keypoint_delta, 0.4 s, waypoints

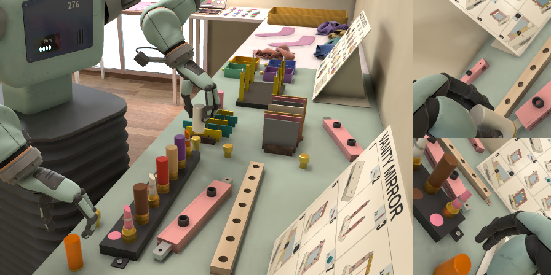R -219 427 542, 0 100 0, 99 0 -15, 49, tips 12 9 104, 20 70 105, 5 70 105. L -11 337 810, 0 100 0, -91 0 43, 19, tips 13 -22 104, 21 -54 105, 5 -54 105. Base. Camera 513, 1 43 90, 100 -1 0

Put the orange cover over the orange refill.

R500500500495500501504500499t500500500i500500500m500499500 L408534390513499494484499503t501489497i499507498m500504499 B500500500
